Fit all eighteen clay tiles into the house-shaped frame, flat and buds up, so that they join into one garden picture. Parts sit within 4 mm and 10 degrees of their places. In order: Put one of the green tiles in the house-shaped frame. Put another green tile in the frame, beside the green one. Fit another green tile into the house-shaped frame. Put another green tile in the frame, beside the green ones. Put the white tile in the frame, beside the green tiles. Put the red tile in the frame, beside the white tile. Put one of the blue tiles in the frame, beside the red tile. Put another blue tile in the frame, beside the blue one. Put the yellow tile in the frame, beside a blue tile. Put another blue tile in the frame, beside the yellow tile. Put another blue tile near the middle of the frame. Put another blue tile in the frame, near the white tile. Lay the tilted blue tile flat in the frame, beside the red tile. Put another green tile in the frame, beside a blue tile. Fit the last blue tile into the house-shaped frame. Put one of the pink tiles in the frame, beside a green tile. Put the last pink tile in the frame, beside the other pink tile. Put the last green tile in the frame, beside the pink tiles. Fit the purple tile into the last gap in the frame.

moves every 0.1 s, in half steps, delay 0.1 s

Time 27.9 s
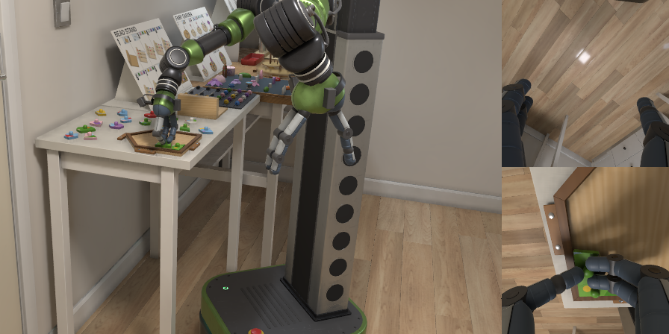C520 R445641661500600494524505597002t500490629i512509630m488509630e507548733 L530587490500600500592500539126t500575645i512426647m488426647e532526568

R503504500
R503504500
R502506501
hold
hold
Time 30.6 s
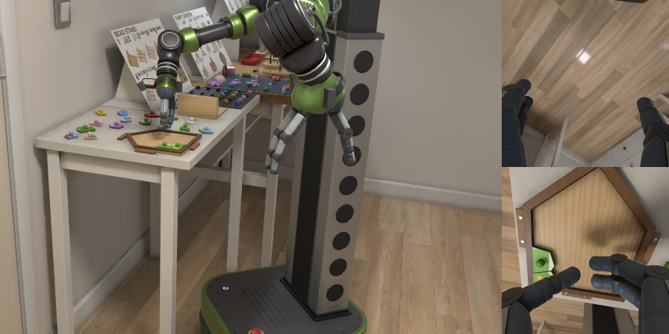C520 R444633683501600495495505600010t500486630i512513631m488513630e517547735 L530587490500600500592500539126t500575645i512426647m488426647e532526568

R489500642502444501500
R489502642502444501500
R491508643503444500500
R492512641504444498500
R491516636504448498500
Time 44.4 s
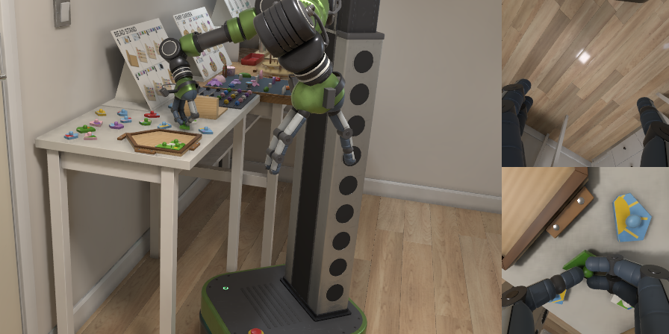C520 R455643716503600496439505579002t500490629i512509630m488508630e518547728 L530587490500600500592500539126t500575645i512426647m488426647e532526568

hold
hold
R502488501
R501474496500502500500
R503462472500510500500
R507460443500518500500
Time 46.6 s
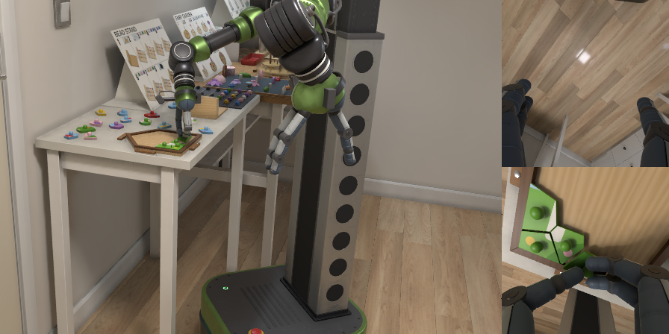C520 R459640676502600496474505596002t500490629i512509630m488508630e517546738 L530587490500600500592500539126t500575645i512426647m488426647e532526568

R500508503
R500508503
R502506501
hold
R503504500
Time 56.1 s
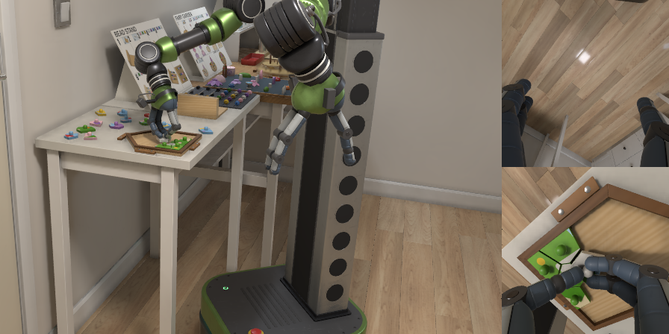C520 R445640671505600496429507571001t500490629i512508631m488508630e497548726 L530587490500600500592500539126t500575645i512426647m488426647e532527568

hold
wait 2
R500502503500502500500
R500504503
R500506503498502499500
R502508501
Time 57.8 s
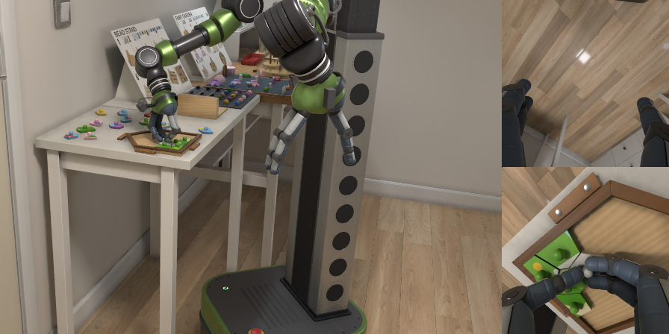C520 R445643670505600495430507571002t500490629i512508631m488508630e495548725 L530587490500600500592500539126t500575645i512426647m488426647e532526568

Rt500499500i500501500m500502500
Rt500497500i500504500m500504500
Rt500497500i500505500m500504500
Rt500497500i500505500m500504500
Rm500503501
R500498503i500503501m500503501
R500496503
R502488504
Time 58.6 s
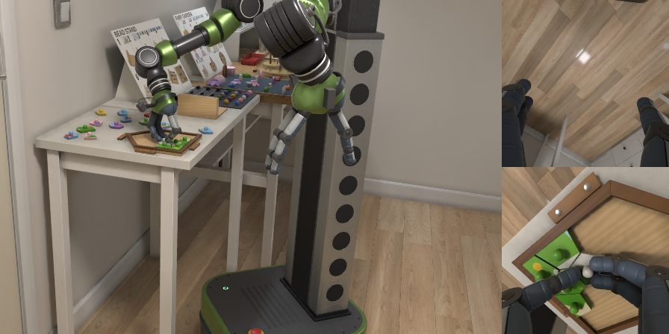C520 R445643670505600495430507571010t500486629i512513630m488513630e495548725 L530587490500600500592500539126t500575645i512426647m488426647e532527568

R502480504i500499500m500500501
R499472514498494503500m500499500
R495470531494482508500
R488472556493466512500
R480476580494450515500
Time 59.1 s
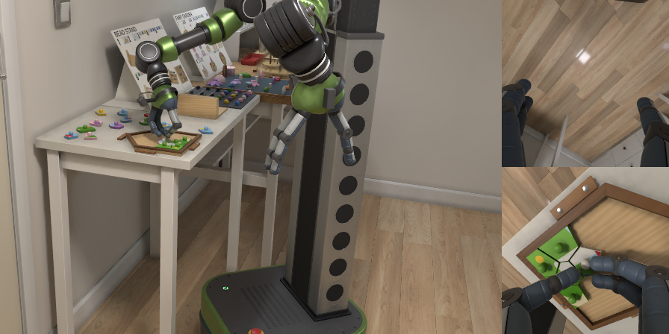C520 R445639672504600494428507569011t500486629i512513631m488514631e498548726 L530587490500600500592500539126t500575645i512426647m488426647e532527568

R475480601497438518500
R472486611501430518500
R471490616507428518500
R472492619511426516500
R472496619516426512500
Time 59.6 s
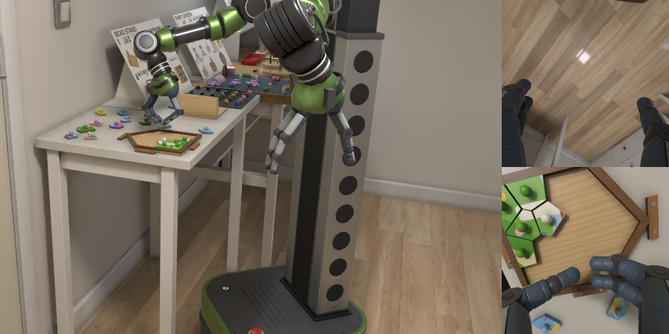C520 R439635692494599490405498531011t500486629i512513631m488513631e502548729 L530587490500600500592500539126t500575645i512426647m488426647e532526568

R472498619520426510500
R469500619520426507500
R469502619520426503500
R469504619521424498500
R469508619519424494500
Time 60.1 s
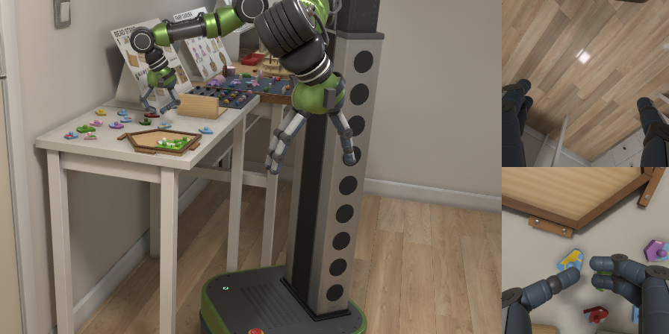C520 R433634717491600497403490477011t500486629i512513631m488513631e501548729 L530587490500600500592500539126t500575645i512426647m488426647e532526568

R468510616516426492500
R469514612514430488500
R473516600510438487500
R476518582505448486500
R483520562502462487500
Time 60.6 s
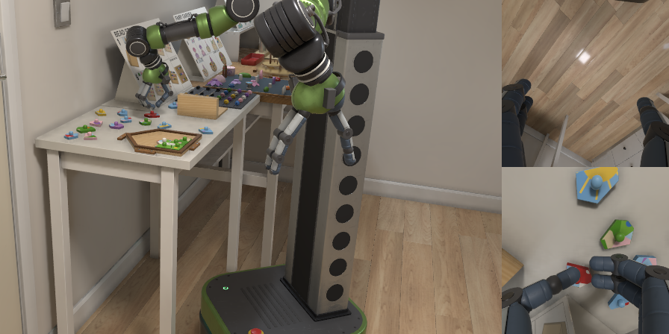C520 R426637741497600503428500431011t500486629i512513631m488513631e495548729 L530587490500600500592500539126t500575645i512426647m488426647e532526568

R489520539502474491500
R493516522501486496500
hold
hold
hold
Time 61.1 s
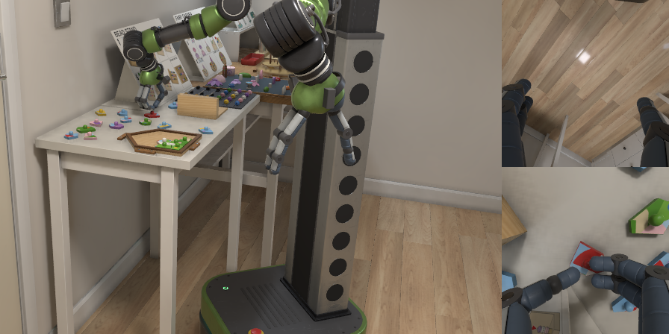C520 R424640749503600503442504419011t500486629i512513631m488513631e489547729 L530587490500600500592500539126t500575645i512426647m488426647e532526568

R502508501
R500516503
R500522503
R499520504500498500500
R500516503
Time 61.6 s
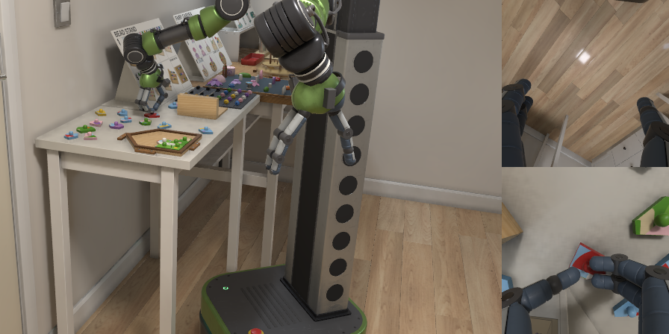C520 R424643749503600504442505418011t500486629i512513631m488513631e488547729 L530587490500600500592500539126t500575645i512426647m488426647e532526568

R500512503
hold
hold
hold
Rt500504500i500496500m500496500
Ri500495500m500495500
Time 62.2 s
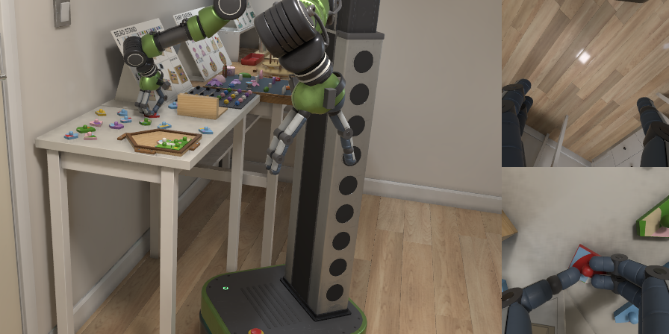C520 R424645749503600504443505418010t500486629i512513630m488513631e487547730 L531587490500600500592500539126t500575645i512426647m488426647e532526568

Rt500504500i500495500m500495500
Rt500500501i500501500m500495500
Ri500501500m500495500
Rt500501499i500498499m500500499
Rt500502499
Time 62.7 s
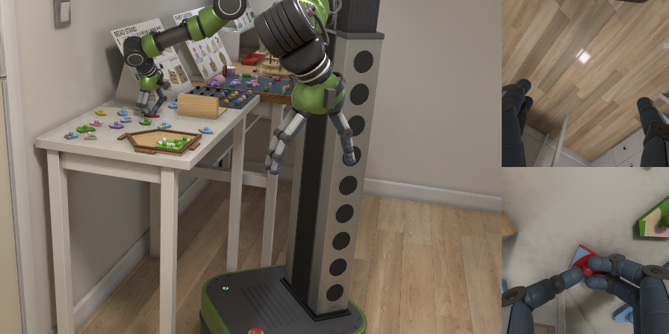C520 R424645749503600504443505418003t500489629i512511631m488507630e487547730 L530587490500600500592500539126t500575645i512426647m488426647e532526568

Ri500496499m500501499
Ri500497499
R503498502
R503492502
R500486503
R500482503
R500486503
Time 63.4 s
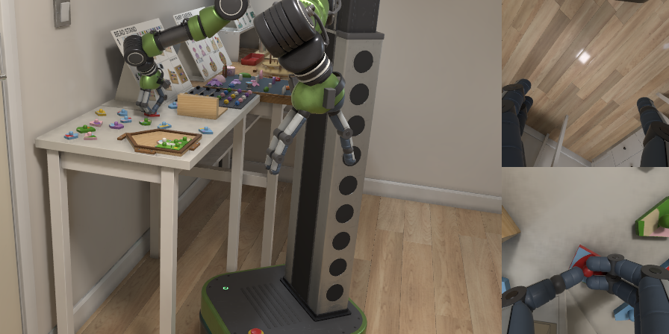C520 R424644750503600504443505418002t500489629i512510631m488507630e488547730 L530587490500600500592500539126t500575645i512426647m488426647e532526568

R502492501
hold
hold
hold
R500488503
R502478501500502500500
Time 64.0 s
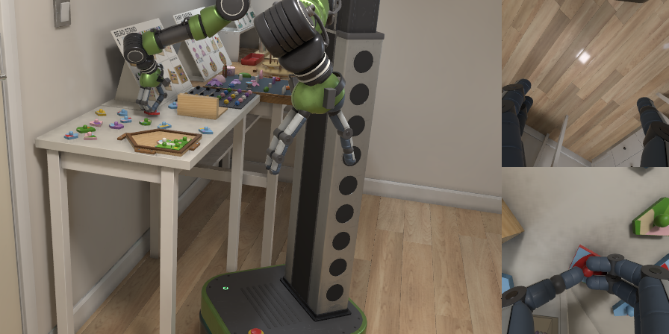C520 R424642749503600504443505418002t500489629i512510631m488507630e489547729 L530587490500600500592500539126t500575645i512426647m488426647e532526568

R504468488500512503500
R506466472501524508500
R509468447500542513500
R514472428499558514500
R516478412495570514500
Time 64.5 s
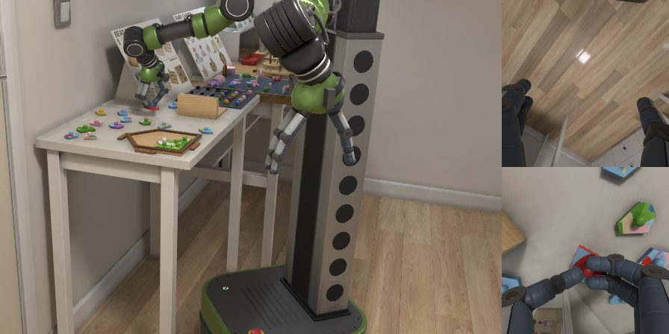C520 R424636745499600505433503426002t500489629i512510631m488507630e493547729 L530587490500600500592500539126t500575645i512426647m488426647e532526568

R516482405489576512500
R516486402486580509500
R517490400482580507500
R517494400480580503500
R517496400480580500500
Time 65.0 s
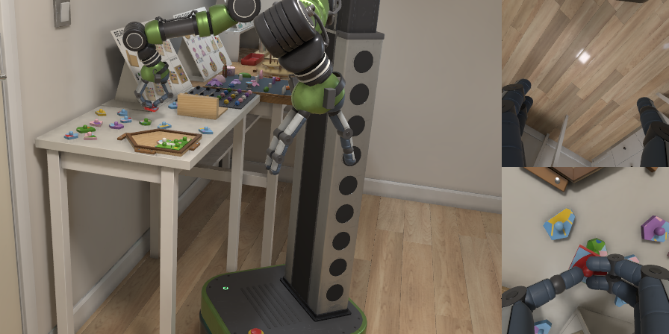C520 R427633725492600502404492471002t500489629i512510631m488507630e496548728 L530587490500600500592500539126t500575645i512426647m488426647e532526568

R517496400480580497500
R515498399479580494500
R514500398479580492500
R515502399481580488500
R515504399482580487500
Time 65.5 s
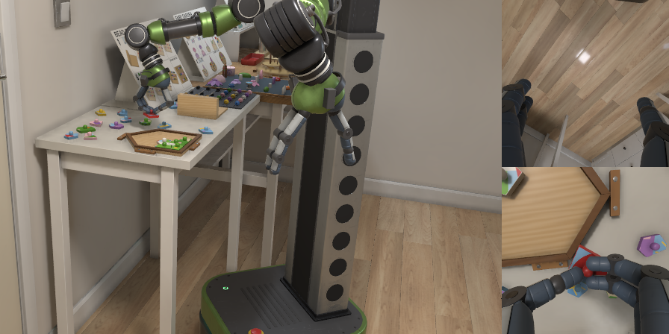C520 R430632703492599494405494530002t500489629i512510631m488507630e498548728 L530587490500600500592500539126t500575645i512426647m488426647e532526568

R515506399485580486500
R515508399489582484500
R515510399492580484500
R515514406496576485500
R513516415499568484500
